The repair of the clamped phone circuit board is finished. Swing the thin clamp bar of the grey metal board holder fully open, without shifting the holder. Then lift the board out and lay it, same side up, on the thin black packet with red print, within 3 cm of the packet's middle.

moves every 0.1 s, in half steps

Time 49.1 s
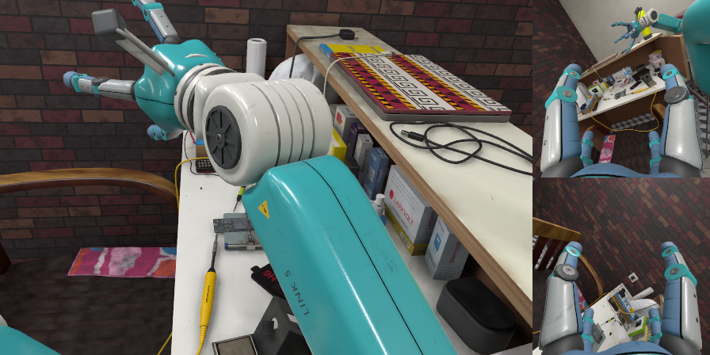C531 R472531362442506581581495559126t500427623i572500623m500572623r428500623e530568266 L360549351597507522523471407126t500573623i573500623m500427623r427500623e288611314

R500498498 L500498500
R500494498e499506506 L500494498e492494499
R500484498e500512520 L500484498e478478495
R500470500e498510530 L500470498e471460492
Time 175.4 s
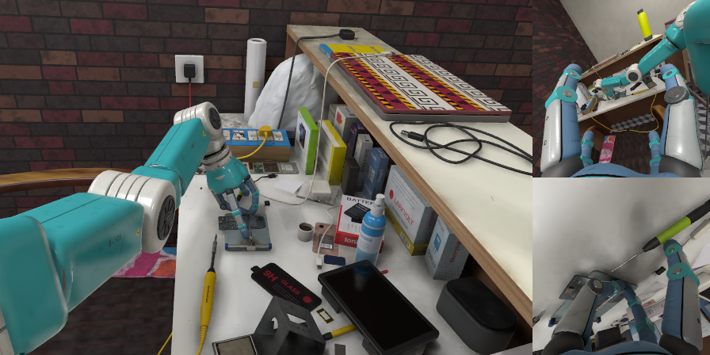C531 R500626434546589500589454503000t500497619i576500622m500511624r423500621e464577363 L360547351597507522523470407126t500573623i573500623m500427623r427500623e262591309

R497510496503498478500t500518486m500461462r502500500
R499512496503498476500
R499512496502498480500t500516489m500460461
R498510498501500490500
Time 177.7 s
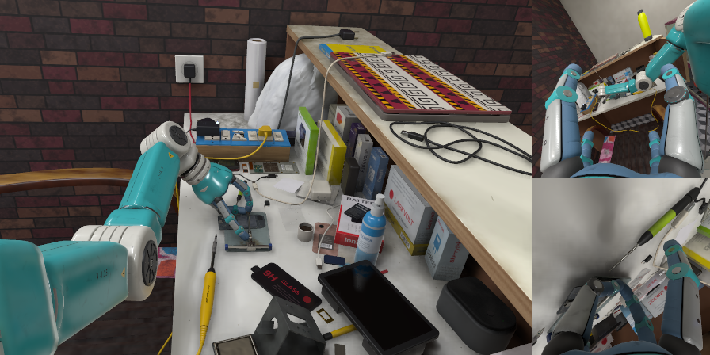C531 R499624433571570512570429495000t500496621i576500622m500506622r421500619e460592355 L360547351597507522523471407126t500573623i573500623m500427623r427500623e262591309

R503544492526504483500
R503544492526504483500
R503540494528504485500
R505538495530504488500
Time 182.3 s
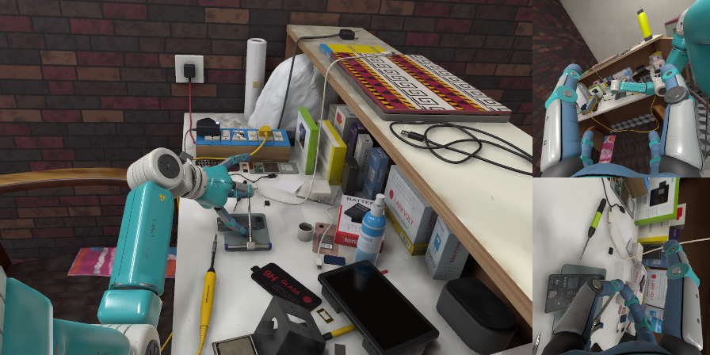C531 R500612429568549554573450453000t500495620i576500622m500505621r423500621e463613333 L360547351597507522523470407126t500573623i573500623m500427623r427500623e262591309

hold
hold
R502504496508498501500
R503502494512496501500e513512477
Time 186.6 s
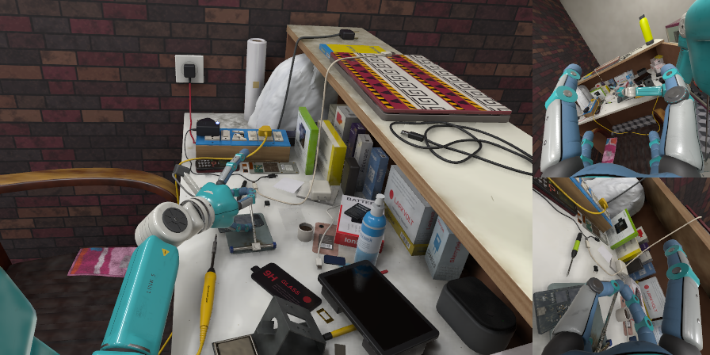C531 R501608425558515580581478446000t500496620i576500622m500505621r426500622e464613311 L360537352597507522523470407126t500573623i573500623m500427623r427500623e261580308

Rt500522482m500469469
Rt500518487i499500501m500474477r501500500
Rt500515490m500477481r500500499
Rt500510494i499500501m500484488r501500500
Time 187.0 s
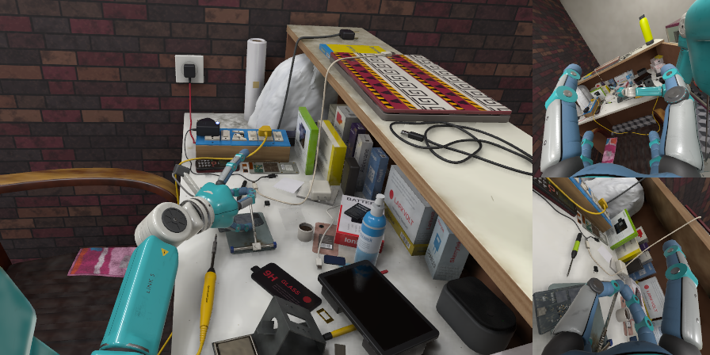C531 R501608425558515580581478445000t500496620i575500622m500506622r427500622e464613311 L360537352597507522523470407126t500573623i573500623m500427623r427500623e261580308

Rt500508495i499500500m500485489r499500500
Rt500510494m500483488
Rt500513491i501500499m500477481r498500499
R500498498506508499500t500514490m500475479
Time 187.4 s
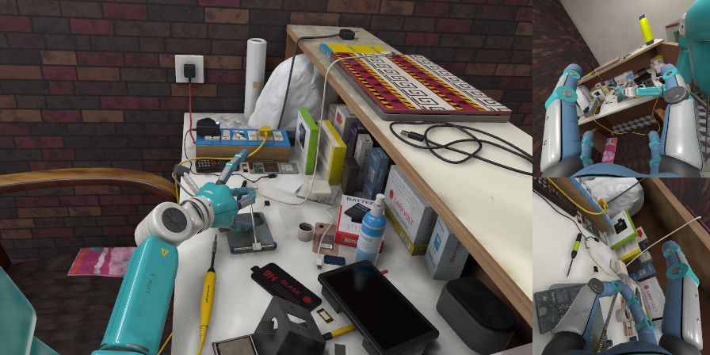C531 R501607425559514580580478445000t500498619i574500622m500505621r427500623e464613311 L360537352597507522523470407126t500573623i573500623m500427623r427500623e261580308

R500500500512514498500t500514490
R496500500514518498500t500513490m500476480
R496498498514518500500t500516488m500473476
R496498500510512501500t500519485m500469470
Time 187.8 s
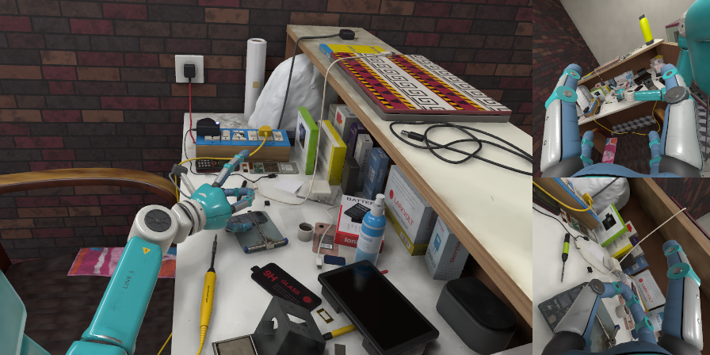C531 R501608425569506573572483433000t500499619i575500622m500506621r425500622e456612314 L360537352597507522523470407126t500573623i573500623m500427623r427500623e261580308

Rt500519484m500468468
hold
R500498498500500500500m500467468
R500494498t500514488i497500501m500470473r503500501
R500488498t500508493i494500502m500477482r505500502
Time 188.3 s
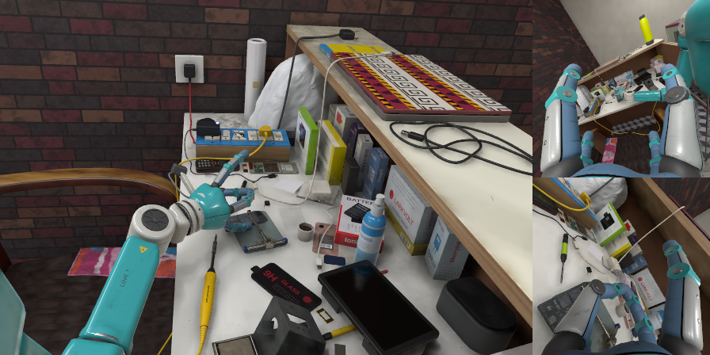C531 R500607425569506572572483432000t500501618i575500622m500506622r426500622e455612315 L360537352597507522523470407126t500573623i573500623m500427623r427500623e261580308

R500484502502500500500t500502498i494500502m500486490r506500502
R495486509506502501500t500496501i494500502m500496497r506500502
R492490517508502501500t500493504i525500485m500501502r475500485
R491496521510502501500t500494504i527500485m500502503r473500485
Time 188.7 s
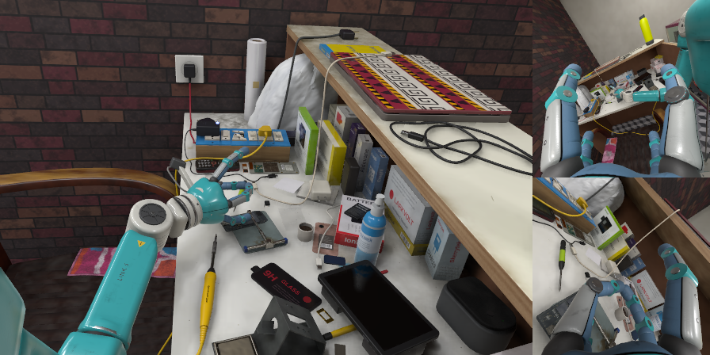C531 R499605427570504571571486431000t500496620i573500623m500507622r428500622e455611317 L360537352597507522523470407126t500573623i573500623m500427623r427500623e261580308

R492498519510502501500t500495503m500501502
R492506517508502501500t500499501m500498501
R492516513t500501501m500497500
R497522506502500502500t500502500
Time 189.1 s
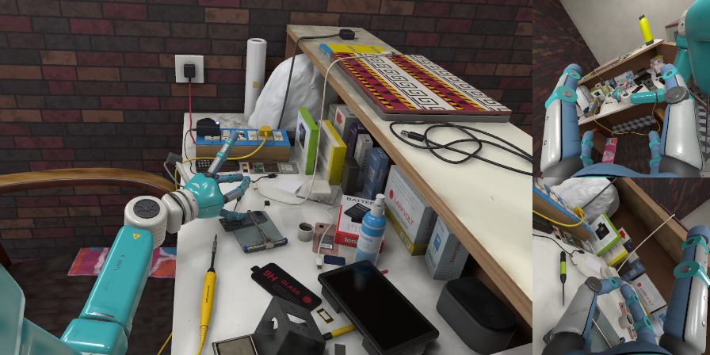C531 R498605430571499570570490429001t500492623i596500609m500507624r417500619e455610321 L360537351597507522523471407126t500573623i573500623m500427623r427500623e261580308

R500520500t500503500m500497499
R503516494t500503500
R505514493t500504497m500490494r484500489
R505514491t500515489i497500502m500474481r487500491
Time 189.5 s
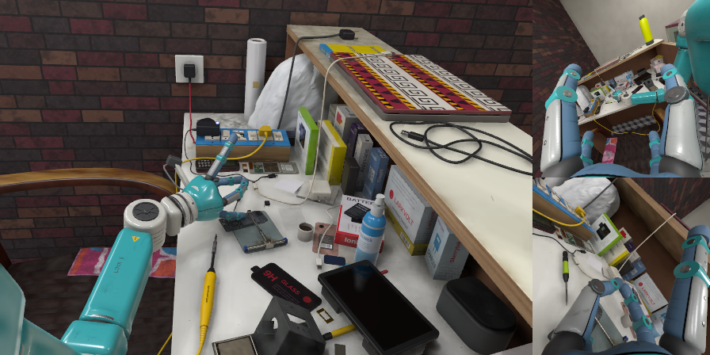C531 R497606430571499571570491430000t500494623i596500609m500505624r421500621e455610320 L360537351597507522523470407126t500573623i573500623m500427623r427500623e261580308

R507512491t500517487i494500505m500472478r494500496
Rt500509494m500483489r496500498
Rt500502498i495500504m500494496
Rt500499499i495500504m500497498r490500494
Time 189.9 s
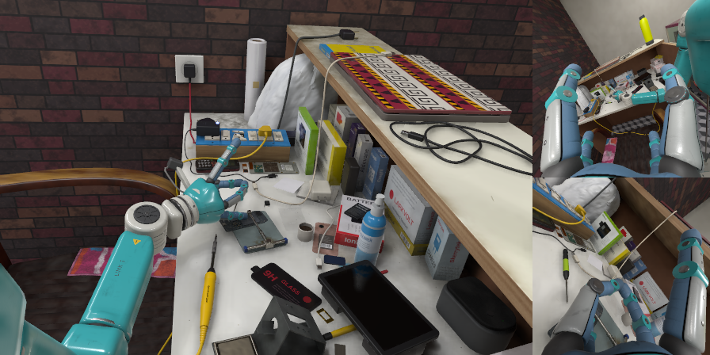C531 R498607429571499571570491430000t500494622i591500613m500503623r426500624e455610319 L360537351597507522523470407126t500573623i573500623m500427623r427500623e261580308

Rt500500499i495500504r487500492
Ri497500502m500497498r485500491
Ri500500499r488500493
R500496496t500500499i503500498m500499499r487500492
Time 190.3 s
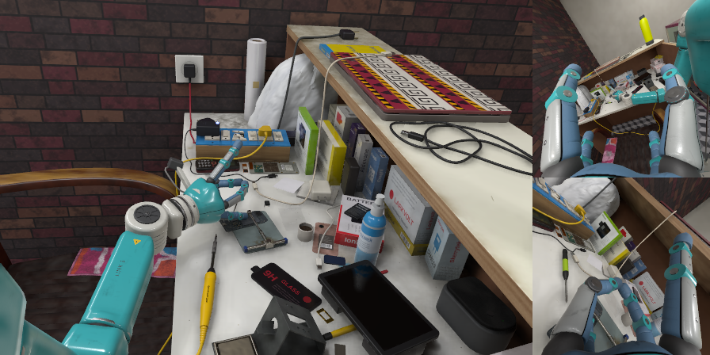C531 R498607429571499571570491430000t500493622i585500617m500503623r425500623e455610319 L360537351597507522523471407126t500573623i573500623m500427623r427500623e261580308

R503482494496502500500t500497500i507500495m500505500r483500489
R503470492490500499500t500493501i506500495m500510501r486500491
R505464491486498500500t500493501i508500493m500511501r485500489
R509472491480494502500i506500494
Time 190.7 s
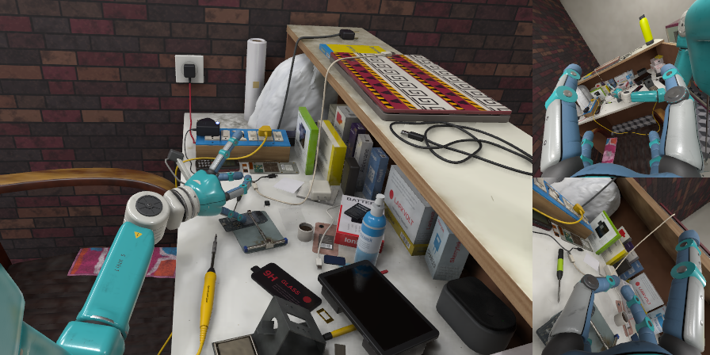C531 R499602428570503571571487430010t500487622i591500613m500510623r410500614e453610319 L360537352597507522523470407126t500573623i573500623m500427623r427500623e261580308

R509484493471490503500t500499501
R509492493466490502500m500502500r497500497
R507494493466488502500i501500500
R507496493466488502500t500501500i500500501m500499500
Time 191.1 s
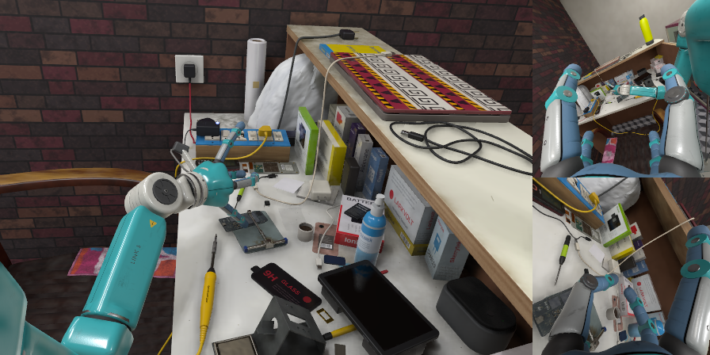C531 R500600427564521573576473441015t500486623i596500608m500514623r406500610e456610319 L360537352597507522523470407126t500573623i573500623m500427623r427500623e261580308

R509500493466488502500i501500500r497500497
R509498493466488502500t500501500r497500497
R509500493466488502500m500499500
R509500493466488502500
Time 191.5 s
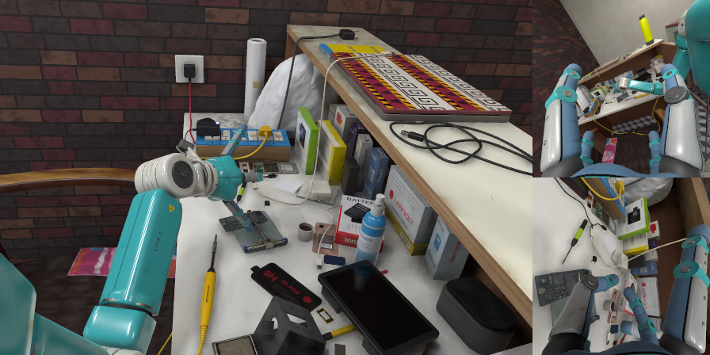C531 R502601426557541571581460457013t500487623i596500609m500514623r406500611e463608322 L360537352597507522523470407126t500573623i573500623m500427623r427500623e261580308

R509502493466488502500e534484522
R509502493465488504500
R509504491465490506500
R511508489467490510500
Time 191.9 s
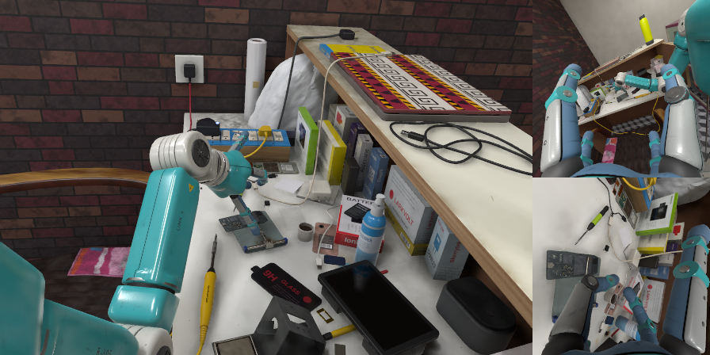C531 R503602424550560562585454476013t500487623i596500609m500513623r407500611e469605328 L360537352597507522523470407126t500573623i573500623m500427623r427500623e261580308

R512514485470490514500
R512516483470490516500
R512518483470490518500
R512516485470490518500
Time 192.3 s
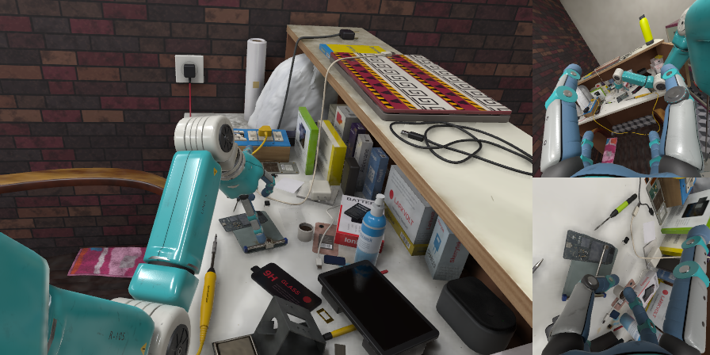C531 R506607421537578550592460493013t500487623i596500609m500513623r407500611e473601332 L360537352597507522523470407126t500573623i573500623m500427623r427500623e261580308

R512518485470490518500
R512518485471490519500
R510520483471490519500
R510520485470490516500
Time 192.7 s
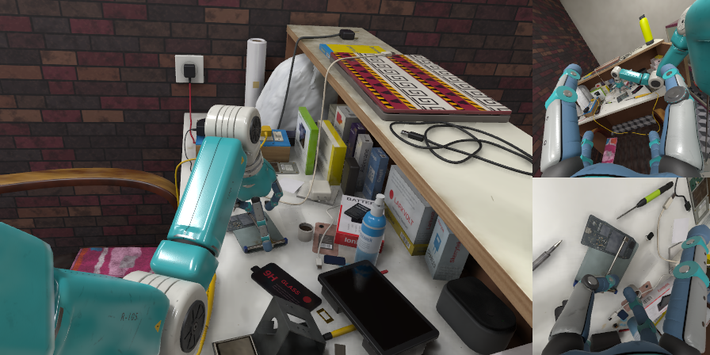C531 R507612417522592533596473509013t500487623i596500609m500513623r407500611e477595338 L360537352597507522523470407126t500573623i573500623m500427623r427500623e261580308

R512520485470490516500
R512520485470490518500
R510520487470490518500
R507522491474492515500
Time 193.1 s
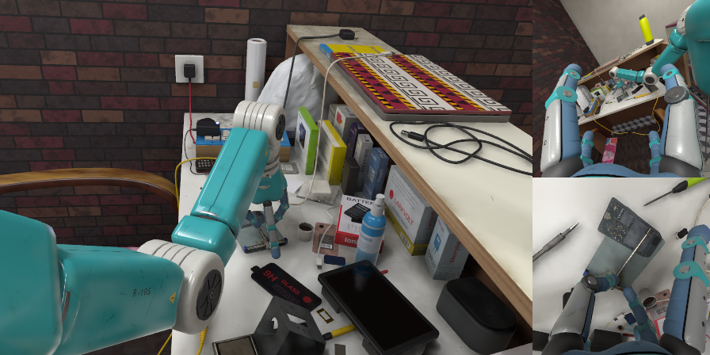C531 R509617414508599512597490521013t500487623i596500609m500513623r407500611e481587344 L360537352597507522523470407126t500573623i573500623m500427623r427500623e261580308

R507528493480496512500
R505530495487498508500
R502524496493500507500
R496514498496502503500
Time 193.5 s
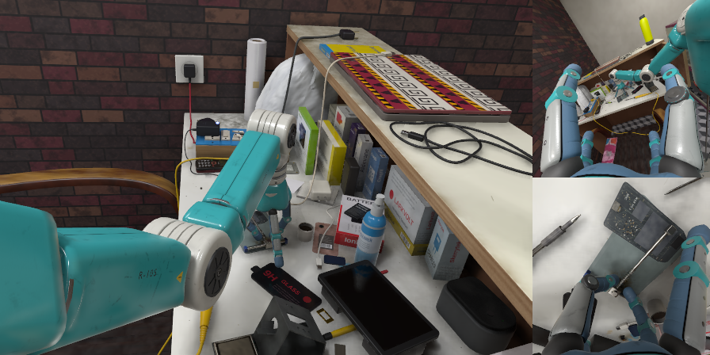C531 R510624413500600501597499524013t500487623i596500609m500513623r407500611e483583347 L360537352597507522523470407126t500573623i573500623m500427623r427500623e261580308

R488504499498504500500
R482498498500506500500
R482498496500508500500
R482498496500508500500
